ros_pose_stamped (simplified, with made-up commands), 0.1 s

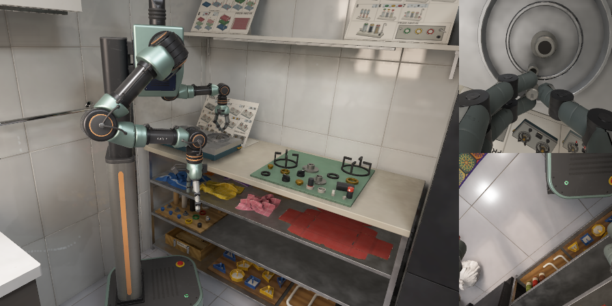R 152 -275 868, 0 0 -100, 0 100 0, 126, tips 0 -75 146, 12 74 147, -12 74 147. L 445 487 912, 1 0 -100, -86 50 0, 0, tips 0 10 146, 12 -6 148, -12 -6 147. Base. Camera -31 -1342 1446, 26 90 -34, 96 -26 5
right_pose: {position: {x: 0.1524, y: -0.2753, z: 0.8677}, orientation: {x: 0.001, y: 1.000, z: -0.001, w: 0.002}}
right_gripper: {position: 0.1261}
right_thumb: {thumb_x: 0.0000, thumb_y: -0.0749, thumb_z: 0.1456}
right_index: {index_x: 0.0115, index_y: 0.0737, index_z: 0.1467}
right_middle: {middle_x: -0.0115, middle_y: 0.0737, middle_z: 0.1467}
left_pose: {position: {x: 0.4449, y: 0.4874, z: 0.9122}, orientation: {x: -0.498, y: 0.867, z: -0.001, w: 0.002}}
left_gripper: {position: 0.0000}
left_thumb: {thumb_x: 0.0000, thumb_y: 0.0100, thumb_z: 0.1458}
left_index: {index_x: 0.0115, index_y: -0.0065, index_z: 0.1478}
left_middle: {middle_x: -0.0115, middle_y: -0.0065, middle_z: 0.1471}
base: {forward: 0.0000, left: 0.0000, turn_left: 0.000}

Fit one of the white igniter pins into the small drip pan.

right_pose: {position: {x: 0.1524, y: -0.2754, z: 0.8676}, orientation: {x: 0.001, y: 1.000, z: -0.001, w: 0.002}}
right_index: {index_x: 0.0115, index_y: 0.0736, index_z: 0.1468}
right_middle: {middle_x: -0.0115, middle_y: 0.0736, middle_z: 0.1468}
left_pose: {position: {x: 0.4427, y: 0.4814, z: 0.9021}, orientation: {x: -0.498, y: 0.867, z: -0.001, w: 0.002}}
left_thumb: {thumb_x: 0.0000, thumb_y: 0.0057, thumb_z: 0.1444}
left_index: {index_x: 0.0115, index_y: -0.0019, index_z: 0.1462}
left_middle: {middle_x: -0.0115, middle_y: -0.0027, middle_z: 0.1461}
base: {forward: 0.0000, left: -0.0001, turn_left: 0.000}
